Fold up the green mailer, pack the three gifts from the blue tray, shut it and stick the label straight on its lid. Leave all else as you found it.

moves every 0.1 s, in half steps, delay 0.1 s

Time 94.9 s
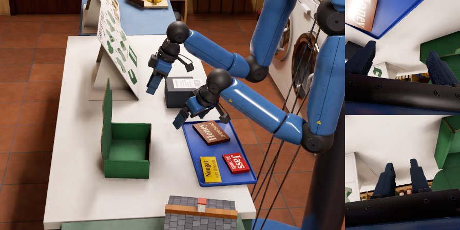C531 R490720663462593500501501400030e582703677 L524728629468584543421502439094e611705573

L579512570501534497500
L571524560499526498500
L559536546500518500500
L536526525502510499500
hold
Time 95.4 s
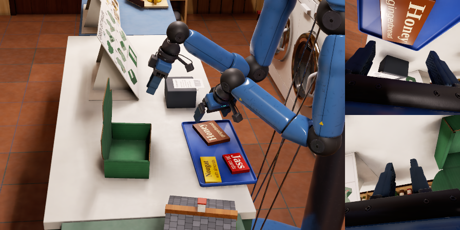C531 R490720663462593500501501400030e582703677 L543734644480585549408502460094e616705570

hold
L500500500
hold
hold
R503498501 L503498501
R505496502 L504498500
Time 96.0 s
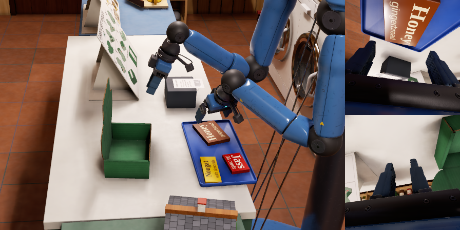C531 R490720663462593500501501400030e582703677 L543734645481584550408502461094e617705569

R505496502 L504498500
hold
hold
L500504500
L501528502501502502500
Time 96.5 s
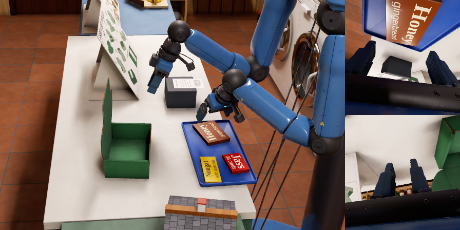C531 R491720664462593500501501400030e582703677 L544734645481584550408502461094e617705569

L501552502500502504500
L502554499
L502546499501500502500
L502538499
L500530500
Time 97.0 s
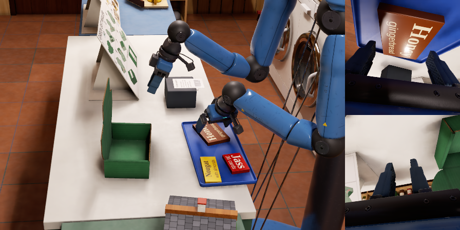C531 R491720664462593500501501400030e582703677 L544745645480584550408501462094e619704567

L500516500
hold
R500500500
hold
L500500500500500500495
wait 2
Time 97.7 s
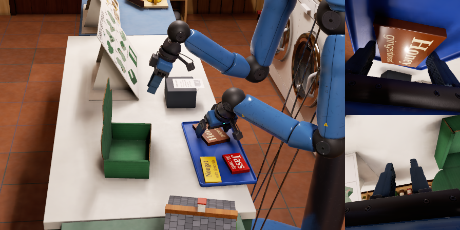C531 R491720664462593500501501400030e582703677 L544750645480584550408500462094e619704567

hold
L500498500500500500495
hold
L500498500500500500495
hold
L500494500500500500495
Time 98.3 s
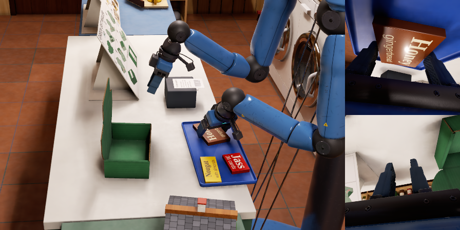C531 R491720664462593500501501400030e582703677 L544749645480584550408500462084e619704567

L500464500
L497432497
L474428478500504500500
L447442459500508500500
L426460450500512500500
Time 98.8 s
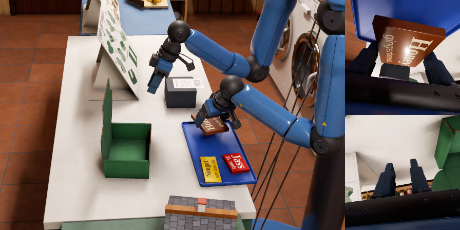C531 R491720664462593500501501400030e582703677 L540736642481584551407500464084e618705568

L414474446500514500500
L410480445498516501500
L408480448498516501500
L405484451500516500500
L404490454500518500500
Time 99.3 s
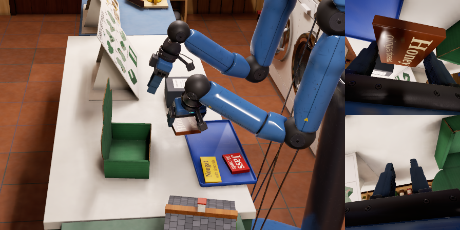C531 R491720664462593500501501400030e582703677 L516729627488584553402501478084e600704577

L404498458499518503500
L402502459499516503500
L402502459500514500500
L405502460500514500500
L413508459498512501500
